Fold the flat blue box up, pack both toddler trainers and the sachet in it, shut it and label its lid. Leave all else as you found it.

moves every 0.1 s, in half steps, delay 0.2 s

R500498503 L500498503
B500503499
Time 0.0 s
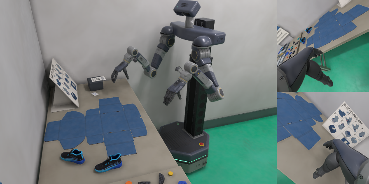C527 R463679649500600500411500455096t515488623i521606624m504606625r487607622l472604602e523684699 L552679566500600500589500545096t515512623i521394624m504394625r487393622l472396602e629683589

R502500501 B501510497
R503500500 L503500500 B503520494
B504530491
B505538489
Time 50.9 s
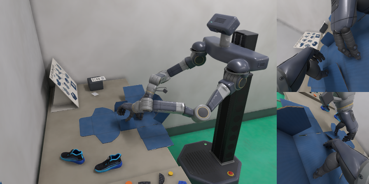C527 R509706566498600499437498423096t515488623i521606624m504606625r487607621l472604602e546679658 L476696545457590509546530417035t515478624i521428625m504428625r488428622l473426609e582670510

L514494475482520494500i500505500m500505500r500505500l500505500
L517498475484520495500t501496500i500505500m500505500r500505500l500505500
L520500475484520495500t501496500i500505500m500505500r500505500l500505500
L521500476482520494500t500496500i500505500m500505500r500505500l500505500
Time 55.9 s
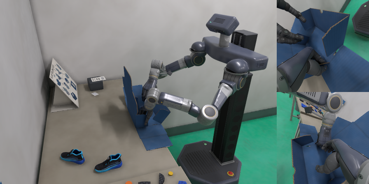C527 R521679566498599488457488410062t515509624i521585625m504587625r488587621l473588609e542670661 L508702536477595478508479403000t515463624i519449626m504452622r488454621l473451609e589665498

R604506497481476508500t500503500i500497500m500498500
R604506497479476507500t500497500i500501500m500497500
R602508496481476505500i500501500
R596516496482476506500e552548515
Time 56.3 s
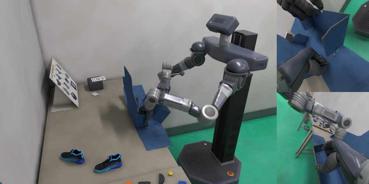C527 R544679565495596472476472407058t515511624i521583625m504586625r488585621l473587609e550681666 L508702536477595478508479403000t515463624i519449626m504452622r488454621l473451609e589665498

R568546497486482505500e570554524
R536576495490488503500e589560526
R509592495e588552523
R491590495e571534517
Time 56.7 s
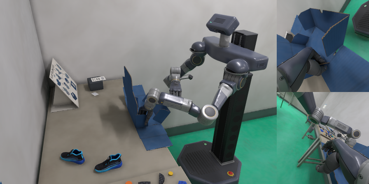C527 R561687563497592460491460409060t515509624i521584625m504584625r488585621l473587609e563694670 L508702536477595478508479403000t515463624i519449626m504452622r488454621l473451609e589665499

R478548493
R469500491 Lt502480492r499500500
R465478490
R462478491
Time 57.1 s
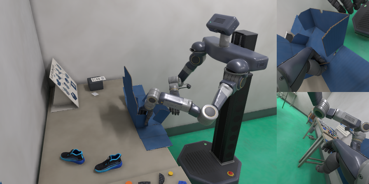C527 R559700562497591459493459409060t515509624i521584625m504584625r488585621l473587609e577701673 L508702536477595478508479403000t515463624i519449626m504452622r488454621l473451609e589665499

R462482491
R460486489 L501508498500498500500
R459490488 L503510500497498510500
R461494488 L504512501493500522500
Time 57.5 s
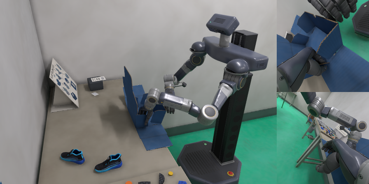C527 R550696560497591460493459409060t515509624i521584625m504584625r488585621l473587609e567696671 L508702536477595478508479403000t515463624i519449626m504452622r487453621l473451609e589665499

R478498493l499500500 L506512499493500525500
L504510498494500524500
R500500500 L503508500494500521500
L503506502495500516500
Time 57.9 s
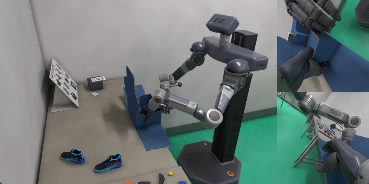C527 R543695557497591459493459409060t515509624i521584625m504584625r488585621l473587609e562693669 L508703536462589474512477403000t515463624i519449626m504451623r487453622l473451609e594670496

Lt501480493i501513495m501503499r501502499
Rl499501500
L500504500499500502500
hold
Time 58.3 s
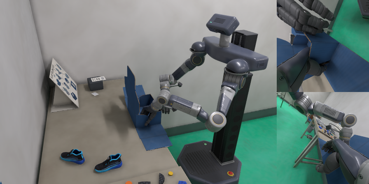C527 R543695557497591459493459409060t515509624i521584625m504584625r488585621l473587609e562693669 L508703536454584472514475404000t514463624i519449626m504451623r487453622l473451609e599674495

Lt501480492i499511496
hold
hold
R500500503
R500502503
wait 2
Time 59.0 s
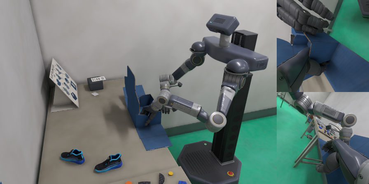C527 R543695558497591459493459409060t515509624i521584625m504584625r488585621l473587609e562693669 L508703536453584471514475404000t514463624i520449626m505451623r487453622l473451609e599674495

R502500501
hold
R504498524t500505500i500495500m500495500r500495500l500495500
R509494563e536508545 L500502500
R506492591t500505500i500495500m500495500r500495500l500495500 Lt502480492m500504498
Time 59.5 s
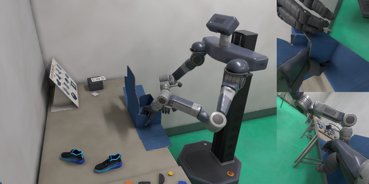C527 R543695558497591459493459409060t515509624i521584625m504584625r488585621l472587609e562693669 L508703536453584471514475404000t514463624i520449626m505451623r487453622l473451609e599674495

R495494598t500501500i500499500m500499500r500497500l500497500
R484498596t500508500i500496500m500498500
R476500596t500502500i500498500m500499500
R474498596t501509499i500494499m500497499e542494543
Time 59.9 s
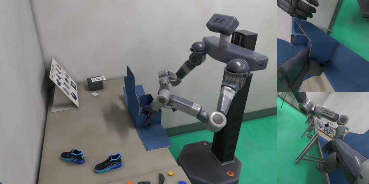C527 R543694578496591459492459409050t515514624i521579625m504579625r488579622l473581609e573696681 L508703536453584471514475404000t515463624i520449626m505451623r487453622l473451609e599674495

R474498596t500498500i500501500m500499500e538490539
R474500596i500501500e535492533
R474500596e529492528
R471500596e523490526
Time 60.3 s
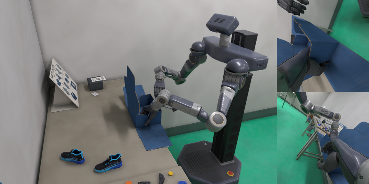C527 R537694599496591459492459409043t515519624i521576625m504577625r488579622l473581609e585696690 L508703536453584471514475404000t515463624i520449626m505451623r487453622l473451609e599674495

R469498595500500500500e517486524
R464492591494500501500e510484523
R460484588489500501500
R455478584484500501500
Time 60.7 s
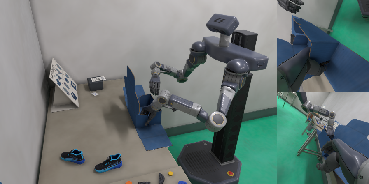C527 R530693620496591458492458410046t515516624i521577625m504577625r488579622l473581609e591694695 L508703536453584471514475404000t515463624i520449626m505451623r487453622l473451609e599674495

R450474580482500501500
R445476577483502502500e474474518
R441478573483502502500e465468519
R431488550487500500500e448466508
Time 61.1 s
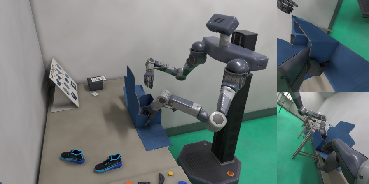C527 R520688638495584447493446416046t515516624i521577625m504577625r488579622l473581609e590691698 L508703536453584471514475404000t515463624i520449626m505451623r487453622l473451609e599674495

R417502512494500501500e431466494
R431508492e442474490
R467506490500502500500e472488494
Lm500505498r501500500
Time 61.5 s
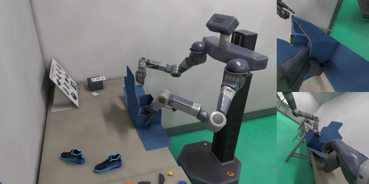C527 R503687646495580440493440421046t515516624i521577625m504577625r488579622l473581609e579684700 L508703536453584471514475404000t515463624i520449626m505451623r487453622l473451609e599674495

hold
R503500500
Lr500502499
hold
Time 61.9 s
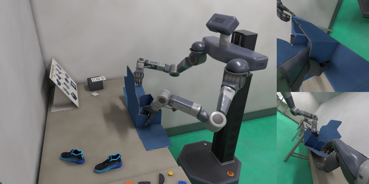C527 R501687645494580440492440421046t515516624i521577625m504577625r488579622l473581609e576682699 L508703536453584471514475404000t515463624i520449626m504452623r488453622l473451609e599674495

hold
R502498497
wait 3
R500500487t500505500i500492500m500492500r500492500l500492500
R500502474i500490500m500490500r500489500l500489500 L501502498
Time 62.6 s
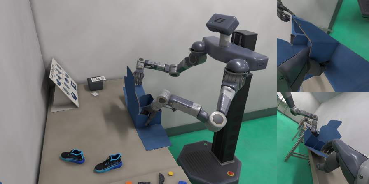C527 R501687645494580440492440421046t515516624i521577625m504577625r488579622l473581609e576682699 L508703536453584471514475404000t515463624i520449626m504452623r488453621l473451609e599674495

R499504469t500505500i500495500m500495500r500495500l500494500
R499500469500498500500t500504500i500496500m500496500r500496500l500496500
R503482467t500504500r500498500
R507462468502498501500t500504500
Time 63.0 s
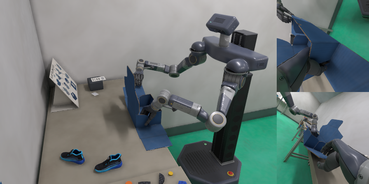C527 R500688640495580440492440421034t515521624i521570625m504570625r488570622l473572609e575683698 L508703536453584471514475404000t515463624i520449626m504452623r488453621l473451609e599674495

R509454469i500498500e485484506
R509452466502498501500t501508498i500495499m500498499e484482505
R510452465t500502500i501500500m500499500e480482502
R508452463500496500500i500501500m499500500
